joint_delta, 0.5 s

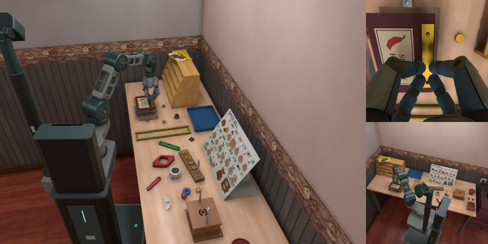R joints 5 30 35 83 0 61 88, 596 -271 120, 0 0 -100, -54 -84 0, 13, tips 0 -16 158, 17 0 157, 0 16 158, -17 0 157. Torso joints 581. Base. Camera -1056 -432 1184, 79 -2 -61, -2 -100 1

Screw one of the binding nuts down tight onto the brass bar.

R503496489489500523501498t500501500i498500500m500499500r501500500 B500500500
